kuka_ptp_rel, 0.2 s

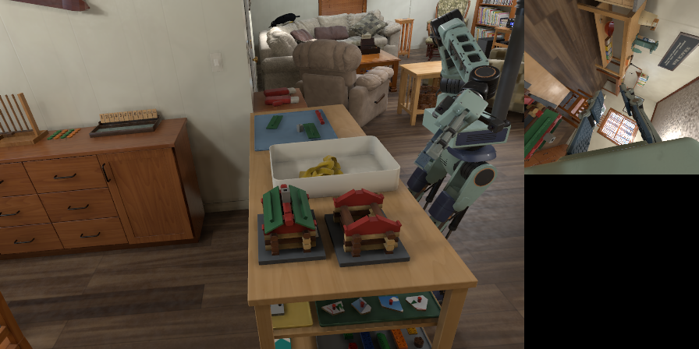R joints -43 44 37 74 72 -38 -30, 478 703 394, 71 61 -36, -16 63 76, 39. Torso joints 389. Base. Camera 848 1384 764, 1 -87 -49, -100 3 -9

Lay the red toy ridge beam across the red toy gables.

PTP_REL {A1 -0.41, A2 -2.84, A3 -6.10, A4 4.97, A5 -11.72, A6 12.60, A7 10.20}
